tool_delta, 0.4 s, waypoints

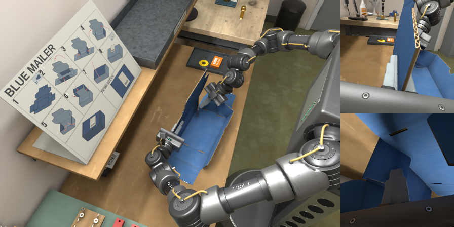R 159 1007 791, -63 76 -15, 58 34 -74, 0. L 44 927 631, 47 0 88, 88 13 -46, 2. Base. Camera 1073, 0 80 59, 100 0 0

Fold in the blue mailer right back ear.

R546492456478499483500 L498500500500500500498 B500500500
